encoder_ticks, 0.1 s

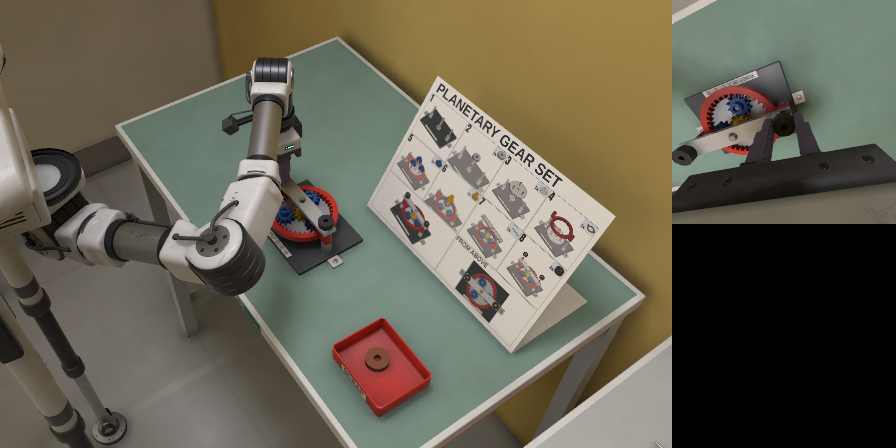R joints 58 104 -76 117 -71 96 -120, 652 22 955, 0 0 -100, -3 100 0, 29. Torso joints 551. Base. Camera 311 -909 1932, 29 59 -76, 90 -44 0
2710,3237,1186,3377,1245,3136,682,29,551,0,0,2048

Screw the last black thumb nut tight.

2720,3284,1158,3376,1273,3093,990,0,552,0,0,2048
